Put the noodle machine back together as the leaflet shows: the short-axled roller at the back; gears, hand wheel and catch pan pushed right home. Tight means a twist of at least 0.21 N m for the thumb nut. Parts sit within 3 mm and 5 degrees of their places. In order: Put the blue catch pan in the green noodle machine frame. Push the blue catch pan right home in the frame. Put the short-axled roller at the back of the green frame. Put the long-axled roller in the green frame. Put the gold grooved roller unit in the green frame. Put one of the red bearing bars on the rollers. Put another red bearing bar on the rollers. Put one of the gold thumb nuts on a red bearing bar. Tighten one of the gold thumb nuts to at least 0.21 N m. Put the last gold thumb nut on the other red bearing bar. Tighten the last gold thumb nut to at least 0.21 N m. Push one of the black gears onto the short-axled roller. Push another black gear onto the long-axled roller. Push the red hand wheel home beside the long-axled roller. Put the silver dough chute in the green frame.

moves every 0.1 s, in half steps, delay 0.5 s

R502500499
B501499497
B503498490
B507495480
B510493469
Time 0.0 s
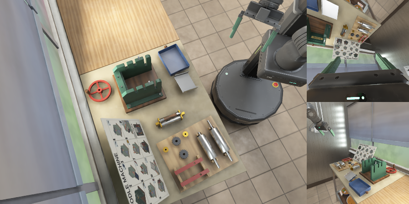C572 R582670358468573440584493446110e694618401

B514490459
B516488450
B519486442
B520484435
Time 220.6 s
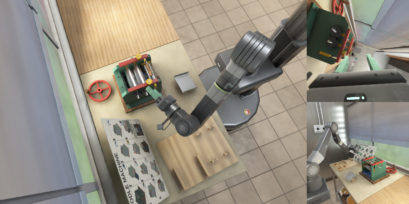C572 R494724337436515575461409484056e577651340

R501462502e496462497
R501472502e495468494
R501486502e496482495
hold
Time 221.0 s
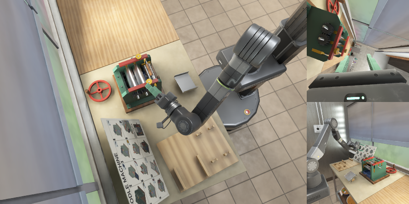C572 R493714337436515575461409484056e577643340

hold
hold
hold
hold
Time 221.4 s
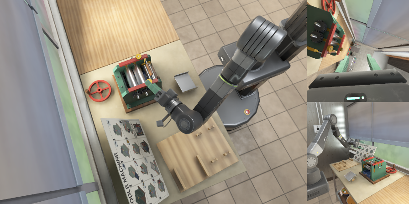C572 R494707337436515575461409485056e577634339

B500497500
B500488500
B500474500
B499461500
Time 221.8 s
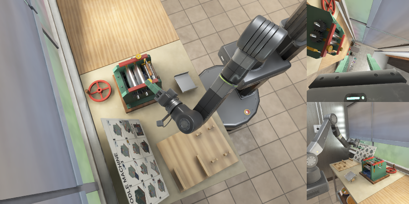C572 R494706337436515575461409484056e576634339

B499450500
B499443500
R501498502 B499439500
B499437500
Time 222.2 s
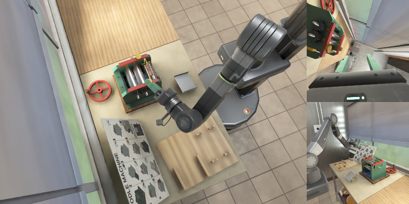C572 R493706339435515575461409484056e576634341

B499439500
B499444500
B499452500
B500462500
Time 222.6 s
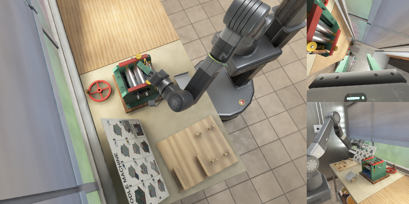C572 R486706358436515575461409485056e569634360

B500474500
B500488500
hold
hold
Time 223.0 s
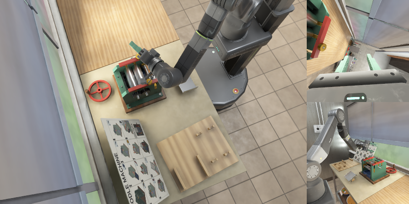C572 R475706385436515575461409485056e559634384

hold
hold
R485524496502500486490
R470548488506500471500
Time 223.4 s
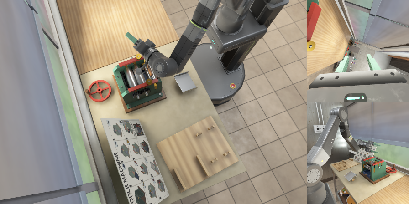C572 R472706394436515575461409485056e555634395

R461556483507498463500
R463550483507494463500
R465540483506488466500
R466532485505482469500
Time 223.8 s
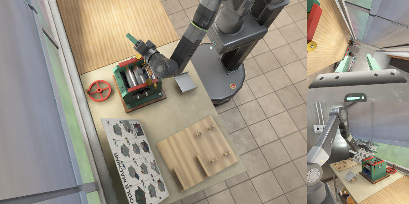C572 R472707393436516575460410484056e555634395

R468524484505478469500
R471520485505476469500
R471518485504474471500
R471516485502474472500
